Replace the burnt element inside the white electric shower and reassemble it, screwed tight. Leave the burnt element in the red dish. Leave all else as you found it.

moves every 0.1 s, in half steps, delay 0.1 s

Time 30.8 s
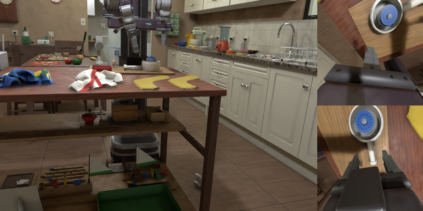C515 R466528655523597505520500402070e437423699 L508518679500600500407500537000e507406723

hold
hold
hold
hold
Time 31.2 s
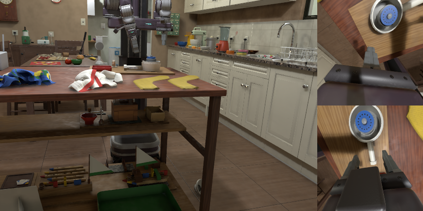C515 R466528655523597505520500402070e437423699 L508518679500600500407500537000e507406723

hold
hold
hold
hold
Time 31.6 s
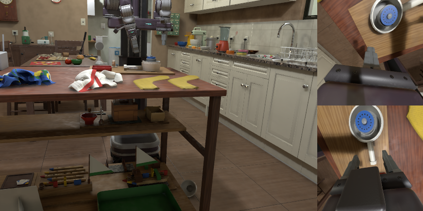C515 R466528655523597505520500402070e437423699 L508518679500600500407500537000e507406723

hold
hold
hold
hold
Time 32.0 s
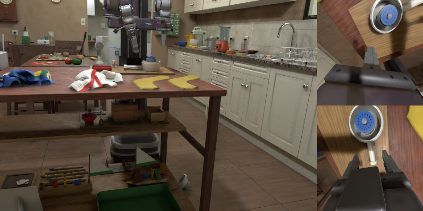C515 R466528655523597505520500402070e437423699 L508518679500600500407500537000e507406723

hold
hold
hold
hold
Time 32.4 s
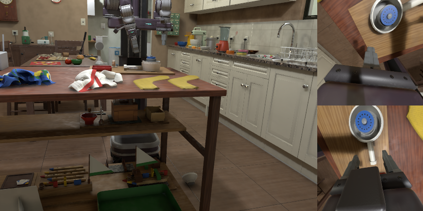C515 R466528655523597505520500402070e437423699 L508518679500600500407500537000e507406723

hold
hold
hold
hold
